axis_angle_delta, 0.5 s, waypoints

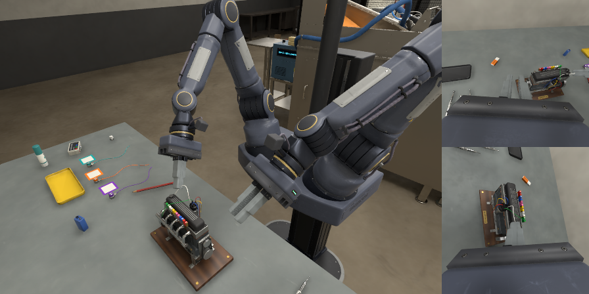R 503 -39 1029, 48 51 -71, 83 -1 56, 0. L 472 165 1071, 80 -15 -58, -18 -98 0, 13. Base. Camera 711 436 1461, -50 -68 -54, -79 61 -3

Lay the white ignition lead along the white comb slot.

right position: 3.8 1.5 0.7; rotation: -0.32 -0.26 0.91 34.9; gripper: 0.0
left position: 0.0 0.0 0.0
base: 0.0 0.0 0.0
